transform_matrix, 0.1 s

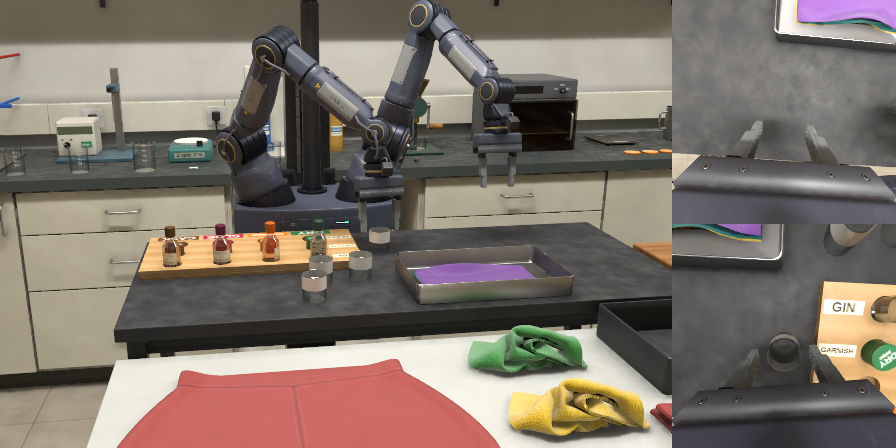R 400 116 70, 14 1 -99, 13 -99 1, 70. L 356 422 156, 17 0 -99, -1 -100 0, 59. Base. Camera 2005 -222 550, -95 14 -28, 15 99 -1
right matrix: 0.982 0.129 0.136 0.400 0.128 -0.992 0.013 0.116 0.136 0.005 -0.991 0.070; gripper: 0.070
left matrix: 0.985 -0.014 0.171 0.356 -0.014 -1.000 -0.002 0.422 0.171 0.000 -0.985 0.156; gripper: 0.059
base: 0.000 0.000 0.000

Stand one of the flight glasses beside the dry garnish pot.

right matrix: 0.982 0.130 0.137 0.399 0.129 -0.992 0.014 0.117 0.138 0.004 -0.990 0.054
left matrix: 0.985 -0.014 0.173 0.355 -0.014 -1.000 -0.001 0.422 0.173 -0.001 -0.985 0.156
